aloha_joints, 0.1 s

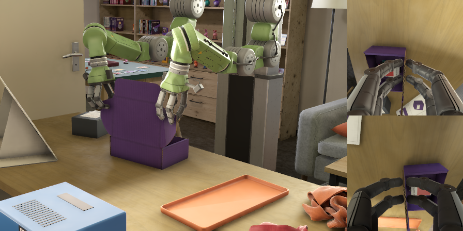R joints -8 18 57 33 141 137 -47, 596 -75 922, -3 20 -98, -99 -13 0, 4, tips 19 -11 131, 18 10 131, -18 9 131, -18 -9 131. L joints 5 -3 75 41 135 145 -46, 549 190 939, 5 -20 -98, 98 22 0, 4, tips 18 9 147, 18 -11 146, -18 -11 146, -18 10 147. Torso joints 695. Base. Camera 1509 1186 1283, -68 -69 -24, -72 70 2
[0.095, -0.051, 1.313, 0.724, 2.355, 2.535, -0.802, 0.03, 0.018, 0.009, 0.147, 0.018, -0.011, 0.146, -0.018, -0.011, 0.146, -0.018, 0.010, 0.147, -0.136, 0.306, 0.999, 0.575, 2.460, 2.384, -0.825, 0.04, 0.019, -0.011, 0.131, 0.018, 0.010, 0.131, -0.018, 0.009, 0.131, -0.018, -0.009, 0.131, 0.695, 0.000, 0.000, 0.000]

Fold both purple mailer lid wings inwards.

[0.096, -0.059, 1.311, 0.736, 2.355, 2.535, -0.785, 0.00, 0.018, 0.004, 0.146, 0.018, -0.007, 0.146, -0.018, -0.006, 0.146, -0.018, 0.004, 0.146, -0.137, 0.299, 1.003, 0.584, 2.457, 2.387, -0.807, 0.00, 0.019, -0.007, 0.131, 0.018, 0.005, 0.131, -0.018, 0.004, 0.131, -0.018, -0.004, 0.131, 0.695, 0.000, 0.000, 0.000]
